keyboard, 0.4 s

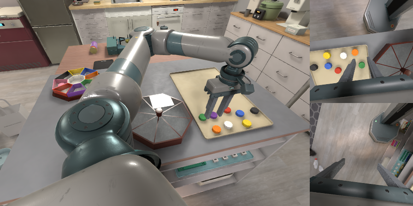R 524 244 -251, 0 100 0, -47 0 88, 128. L 237 435 384, -1 100 0, -97 -1 -25, 45. Base. Head 62 44. Camera 537, 0 70 72, 100 0 0

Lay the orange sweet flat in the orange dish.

L> d17 f46 s7
